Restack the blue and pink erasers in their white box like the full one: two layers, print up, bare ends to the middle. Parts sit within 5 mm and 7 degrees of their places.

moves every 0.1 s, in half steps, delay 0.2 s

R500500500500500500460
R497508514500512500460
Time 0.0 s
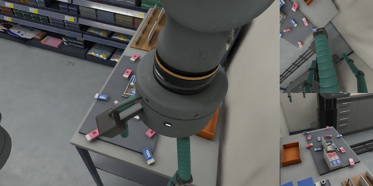C551 R513586287501600500595499468128e459490280

R494520535499528501460
R491532563496548501460
R487544586494564500460
R484550597494574500460
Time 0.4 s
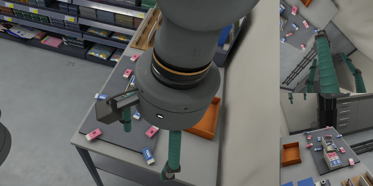C551 R512589292500600499589500454113e459490282

R484550600494578497460
R485550599494578497460
R485552599494580497460
R485552601495580494460
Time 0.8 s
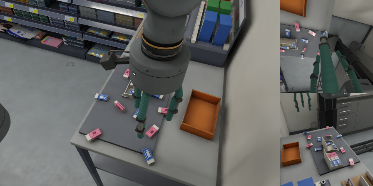C551 R509600313499600495551496414077e463494298

R485552601495578494467
R484552600495578494500
R484552600496580493500
R485552601495580491500
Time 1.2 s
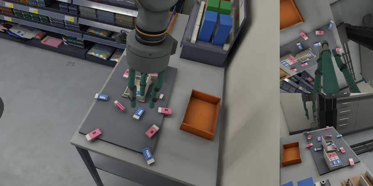C551 R506611335497600491493491401041e467502316

R486552600495578491500
R485552601495578491500
R486552600493580490500
R487552597493578490500
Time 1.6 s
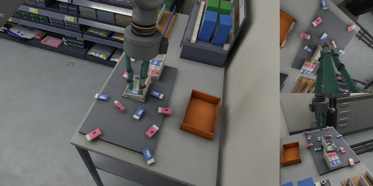C551 R503623357496599488438488422031e468515334

R487554594495572488500
R490552572496554490500
R494548541499532496500
R501534516501516499500
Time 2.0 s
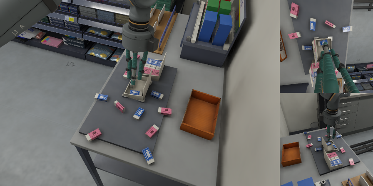C551 R500635378495599484406491467031e467534350

R504514504
hold
hold
hold
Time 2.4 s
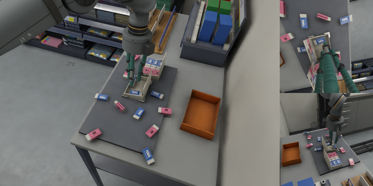C551 R500641381495599485403491478031e467543353

hold
R497508503501496499500
R493516504500492497500
R493520504
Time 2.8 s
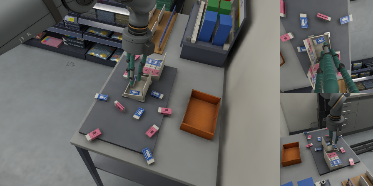C551 R500641382495599485403492477031e467543353

R497520503
R500514500
R500508500
hold
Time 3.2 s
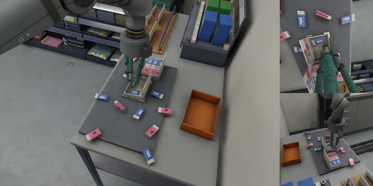C551 R499645382497599485404493474031e466545355

hold
R501500501500500500482
hold
hold
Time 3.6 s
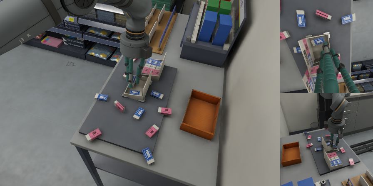C551 R499645382497599485404493474031e466545355

hold
hold
hold
R500500500500500500496
hold
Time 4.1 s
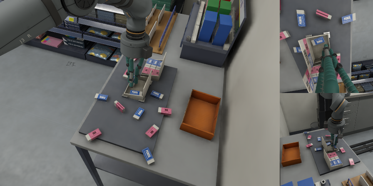C551 R499646382497599485404493474016e467546355

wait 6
R499478496500498503500
R498456486497492506500
R494454459491474514500
R490468430484454523500
R489484415480446532500
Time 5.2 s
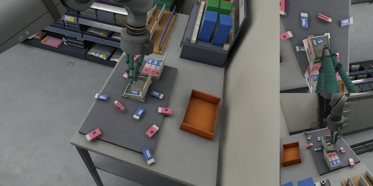C551 R498640380495598483405490469016e467542354

R488494410482444536500
R486498409483444540500
R485498407484444542500
R486500409486448543500
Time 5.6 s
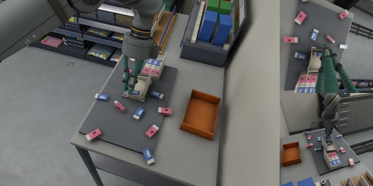C551 R496636362482593467430464438016e472541350

R486502412490450545500
R487518422493456542500
R491536435493466537500
R494546462495480521500
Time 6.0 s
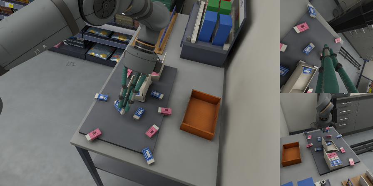C551 R493637343470581450474443422016e478545346

R499544487498492507500
R500530500
R500514500501500499510
R501504501501500499507
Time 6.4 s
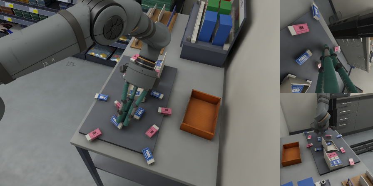C551 R491646336466575443492438422016e481556345

hold
hold
hold
hold
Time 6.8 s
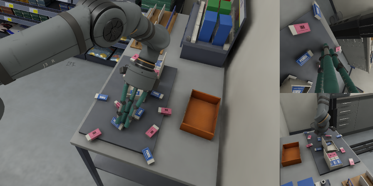C551 R492647336467576444492438422023e481557345

R507478513501502499500
R514458530504504496500
R518460552515512484500
R516474561525522474500
